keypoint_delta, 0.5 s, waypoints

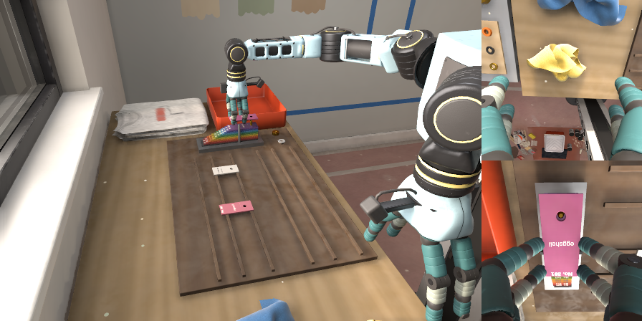R -18 521 1093, 0 100 0, 22 0 -98, 35, tips 19 -26 130, 19 25 130, -19 25 131, -19 -26 131. L 216 362 313, 0 100 0, -25 0 97, 112, tips 19 66 131, 19 -66 131, -19 -66 131, -19 66 131. Base. Camera 1434, -1 54 84, 100 1 0

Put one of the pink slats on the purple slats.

R500528500503500487497500516t500507498i500488497m500488496r500512497 L500500499500500500500501500 B500501500
